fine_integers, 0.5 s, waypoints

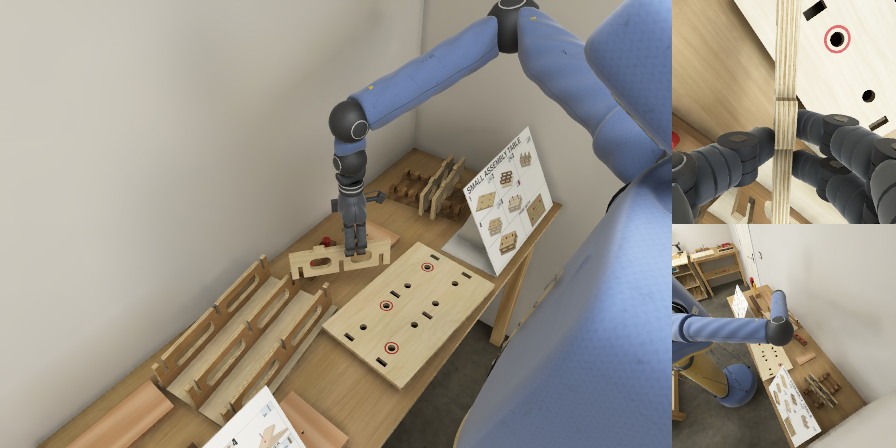R 675 -141 214, -3 3 -100, -82 58 4, 6, tips 0 -15 176, 15 12 178, -15 13 177. Base. Camera 45 472 1083, 56 -49 -67, -70 -72 -5
67524,-14134,21449,14377,-27825,-649,562,0,-1522,17635,1517,1242,17808,-1517,1337,17749,0,0,0

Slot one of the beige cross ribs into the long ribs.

67746,5271,21476,10363,-29664,-927,0,0,986,16337,1517,-1043,16721,-1517,-593,16870,-2,-1,2
